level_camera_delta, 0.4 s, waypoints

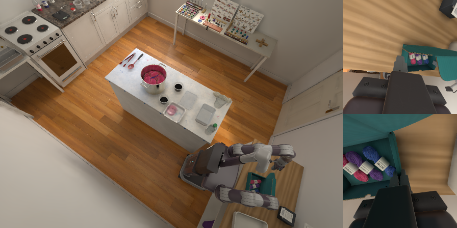R 935 1567 -189, 4 100 -1, -37 0 -93, 9. L 1116 1432 71, 8 94 -33, -42 -27 -87, 0. Base. Camera 1635, 7 91 40, 100 -8 0

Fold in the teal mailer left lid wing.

R500506500500500500491 L528512486492500502500 B500500500
